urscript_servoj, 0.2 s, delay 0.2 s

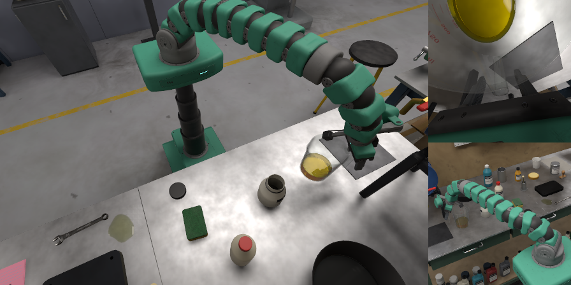R joints -37 28 11 3 13 24 -50, 760 363 96, 15 31 -94, -89 45 1, 62. Torso joints 438. Camera 915 -201 724, -54 21 -82, 41 91 -3
servoj([-0.6502, 0.4832, 0.1891, 0.0449, 0.2295, 0.4259, -0.8771])
rq_move(111)
set_torso([0.438])

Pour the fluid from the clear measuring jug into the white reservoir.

servoj([-0.6513, 0.4838, 0.1880, 0.0441, 0.2229, 0.4252, -0.8739])
rq_move(255)
